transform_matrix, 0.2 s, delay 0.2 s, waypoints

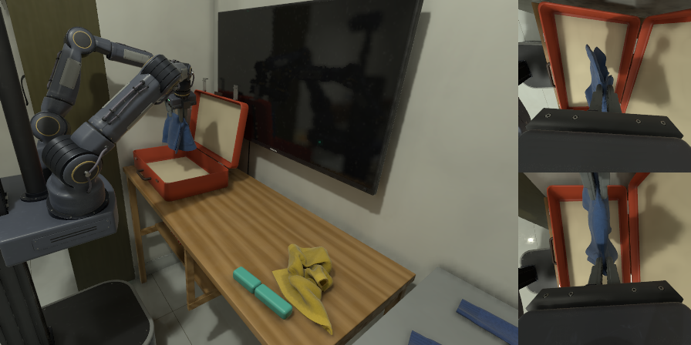R 541 123 288, 15 33 -93, 99 -5 14, 7. L 547 248 287, 13 -9 -99, 99 -5 14, 8. Base. Camera -35 -1056 581, 62 69 -39, 76 -65 6
right matrix: 0.003 0.989 0.151 0.541 0.942 -0.054 0.330 0.123 0.335 0.141 -0.932 0.288; gripper: 0.007
left matrix: 0.061 0.989 0.134 0.547 0.994 -0.049 -0.095 0.248 -0.087 0.139 -0.986 0.287; gripper: 0.008
base: 0.000 0.000 0.000

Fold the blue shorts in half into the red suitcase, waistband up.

right matrix: -0.003 0.989 0.148 0.542 0.940 -0.047 0.337 0.119 0.340 0.140 -0.930 0.289; gripper: 0.006
left matrix: 0.061 0.989 0.134 0.548 0.995 -0.049 -0.091 0.244 -0.083 0.139 -0.987 0.288; gripper: 0.006
base: -0.001 0.011 0.011
